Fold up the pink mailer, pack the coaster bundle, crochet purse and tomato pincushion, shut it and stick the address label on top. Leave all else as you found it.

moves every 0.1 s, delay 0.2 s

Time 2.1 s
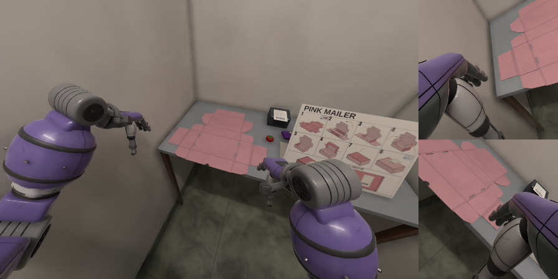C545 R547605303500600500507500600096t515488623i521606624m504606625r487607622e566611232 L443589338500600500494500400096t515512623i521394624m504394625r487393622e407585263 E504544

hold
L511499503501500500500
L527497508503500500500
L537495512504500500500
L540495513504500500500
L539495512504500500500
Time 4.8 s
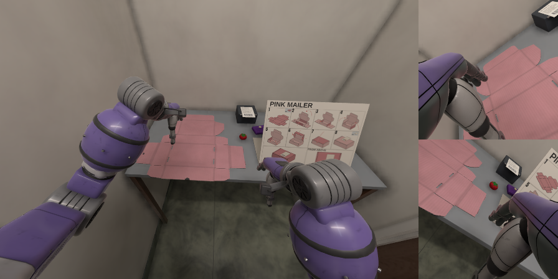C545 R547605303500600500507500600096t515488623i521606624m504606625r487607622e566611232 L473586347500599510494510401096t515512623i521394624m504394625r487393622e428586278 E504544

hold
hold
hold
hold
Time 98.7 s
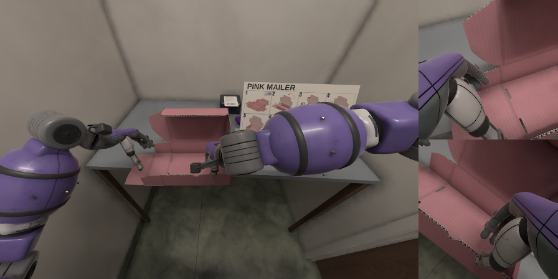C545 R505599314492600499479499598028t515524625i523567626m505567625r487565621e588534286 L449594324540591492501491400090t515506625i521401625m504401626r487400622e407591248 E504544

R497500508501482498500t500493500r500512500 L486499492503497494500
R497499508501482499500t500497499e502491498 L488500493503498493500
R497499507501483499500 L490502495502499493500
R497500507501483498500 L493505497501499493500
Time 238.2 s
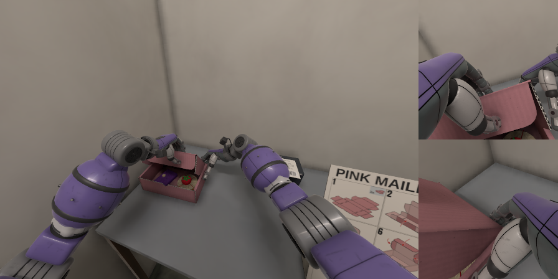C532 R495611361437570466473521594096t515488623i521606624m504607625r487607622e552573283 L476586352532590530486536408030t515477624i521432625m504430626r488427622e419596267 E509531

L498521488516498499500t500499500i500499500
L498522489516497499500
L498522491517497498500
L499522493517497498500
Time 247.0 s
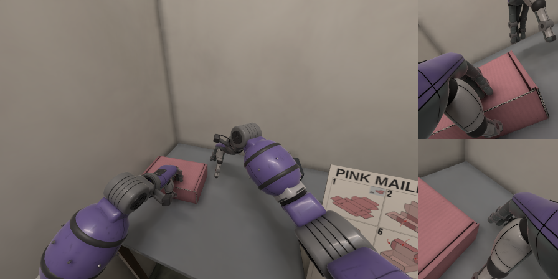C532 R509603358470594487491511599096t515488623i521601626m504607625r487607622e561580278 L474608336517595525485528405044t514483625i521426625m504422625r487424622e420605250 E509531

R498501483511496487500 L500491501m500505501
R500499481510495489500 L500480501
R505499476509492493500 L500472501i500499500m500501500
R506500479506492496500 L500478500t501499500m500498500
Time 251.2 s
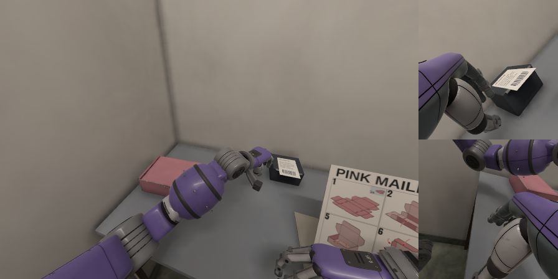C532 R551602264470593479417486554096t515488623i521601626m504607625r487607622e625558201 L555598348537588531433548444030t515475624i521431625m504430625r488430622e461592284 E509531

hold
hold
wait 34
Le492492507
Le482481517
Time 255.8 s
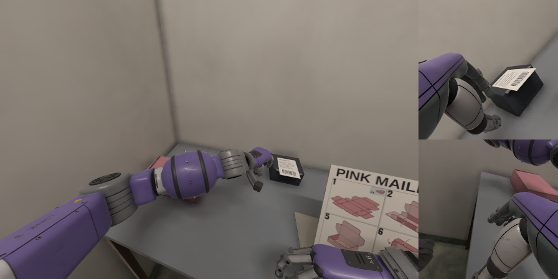C532 R551602264470593478417486554096t515488623i521601626m504607625r487607622e625557201 L555598348537587531433548444030t515475624i521431625m504430625r488430622e449572298 E509531

Le502464510
Le504466508
Le506468506
Le507469504
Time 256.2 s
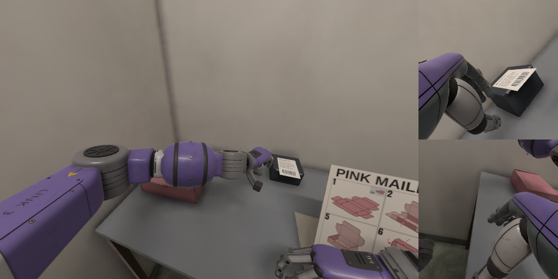C532 R551602264471593478417486554096t515488623i521601626m504607625r487607622e625557201 L555598348537587531433548444030t515475624i521431625m504430625r488430622e448556303 E509531

L508503500504499496500e508496501
L518508499509498490500e509534496
L523511497511498487500
L522509497512497486500
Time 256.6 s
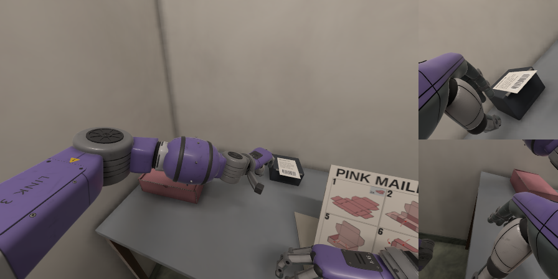C532 R551602264471593478417486554096t515488623i521601626m504607625r487607622e625557201 L558598348541584535436554446030t515475624i521431625m504430625r488430622e451547305 E509531

L521510496513497486500
L519509495513496485500
L521509493513496486500e524545474
L526511492512495487500e533535473
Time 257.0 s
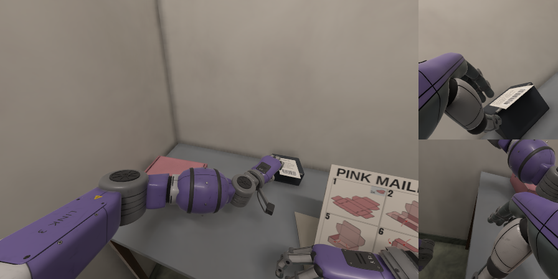C532 R551601264471593478417486554096t515488623i521601626m504607625r487607622e625557201 L568602347554567550450574455030t515475624i521431625m504430625r488430622e456570299 E509531

L527509493509496490500e537522478
L527509494506497494500
L518505497
hold
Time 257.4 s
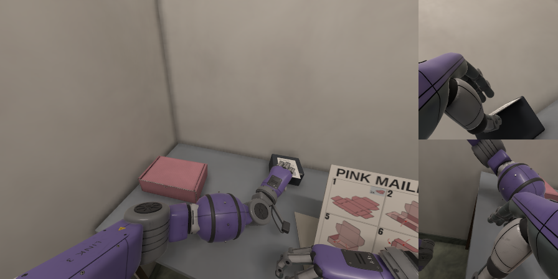C532 R551602264471593478417486554096t515488623i521601626m504607625r487607622e625557201 L579605345561549563466587465030t515475624i521431625m504430625r488430622e469585288 E509531

hold
L500500500
hold
hold
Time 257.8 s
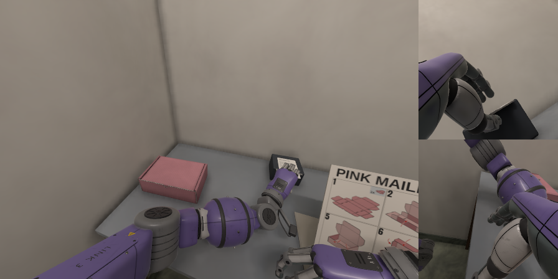C532 R551602264471593478417486554096t515488623i521601626m504607625r487607622e625557201 L582606344561547564467588466030t515475624i521431625m504430625r488430622e475586286 E509531

hold
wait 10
L500501501t500499500m500501500r500501500
L502503506t500497500i500501500r500503500
L504506511t501486497i500507499m500504499
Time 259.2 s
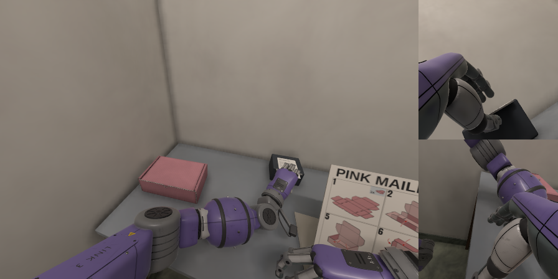C532 R551602264470593478417486554096t515488623i521601626m504607625r487607622e625557201 L582606344561547564467588466030t515475624i521431625m504430625r488430622e475586286 E509531

L504506514t500497500i500501500m500501500
L504504514t501488497i500506499m500505499
Lt500506501i500499500m500501500
L501500502
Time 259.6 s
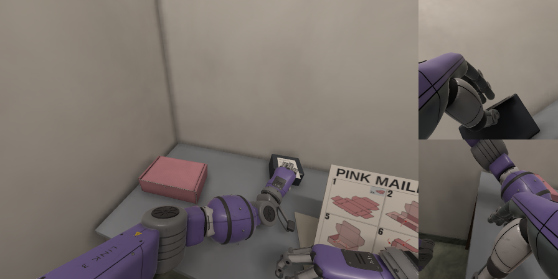C532 R551602264471593478417486554096t515488623i521601626m504607625r487607622e625557201 L584608349561547564467588466019t515468623i521435625m504433625r488433622e479585285 E509531

Lt499508502i500497501
hold
hold
Lt500498500i500501500r500502500
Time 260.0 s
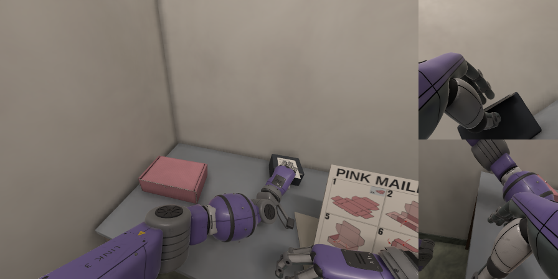C532 R551602264471593478417486554096t515488623i521601626m504607625r487607622e625557201 L584608350561547564467588466024t515473625i521433625m504434625r488433622e481584285 E509531

Lt500493500i500505500m500504501r500506500
Li500505500
Lt500494500i500505500m500505500r500506500
Lt500495500i500506500m500506500r500506500
Lt500495500i500506500m500506500r500506500
Lt500495500i500506500m500505500r500506500
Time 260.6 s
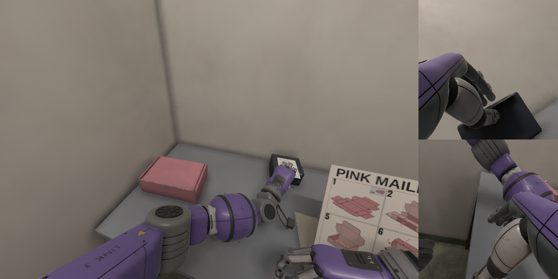C532 R551602264470593478417486554096t515488623i521601626m504607625r487607622e625557201 L584608350561547564467588466013t515466625i521438626m504438626r488439622e481584285 E509531

Lt500495500i500506500m500506500r500506500
Li500502499m500502499r500505500
L500500499t500495498i500504498m500502498r500502499
L499499498t501491496i500505498m501503498r500503499
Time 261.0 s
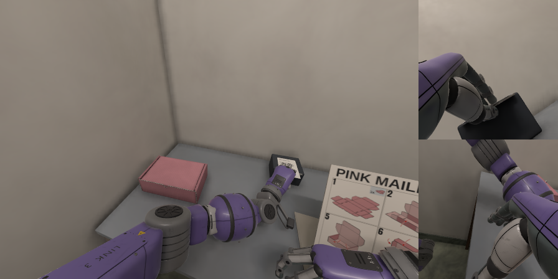C532 R551602264470593478417486554096t515488623i521601626m504607625r487607622e625557201 L584608350561547564467588466002t515461625i521444626m504444626r487446622e481584285 E509531

L499497496t501490496i500506498r501504498
L498494495t501490496i499508497m500505498r501503499
L498490493t501490496i499510496m500505498r501503499
L496485490t501489496
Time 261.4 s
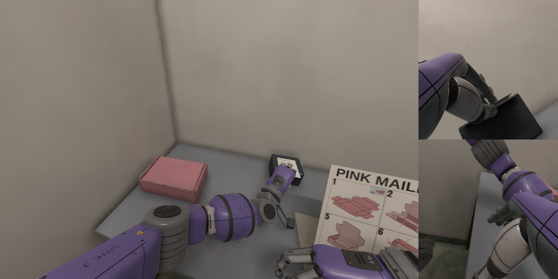C532 R551602264470593478417486554096t515488623i521601626m504607625r487607622e625557201 L584607350560547564467588466000t515458624i521444626m504445625r487448622e480584285 E509531

L493477493t501489496
L491470496e481493511
L493475498e486492510
L497489499e494497504
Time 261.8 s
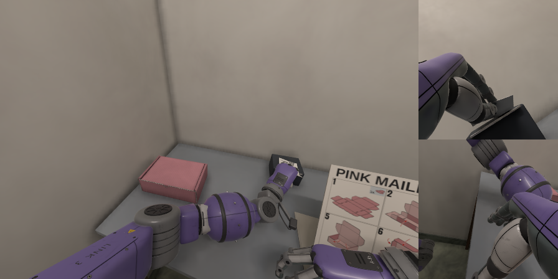C532 R551602264470593478417486554096t515488623i521601626m504607625r487607622e625557201 L582601347560548564467588466000t515457623i521447625m504446625r488450621e474585287 E509531

Le500500501
hold
hold
hold
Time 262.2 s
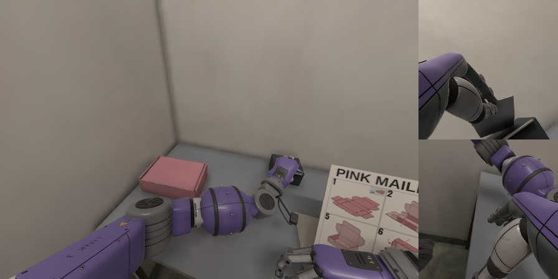C532 R551602264470593478417486554096t515488623i521601626m504607625r487607622e625557201 L580595346560548564467588466000t515457623i521447625m504446625r488450621e471583290 E509531

hold
hold
hold
hold
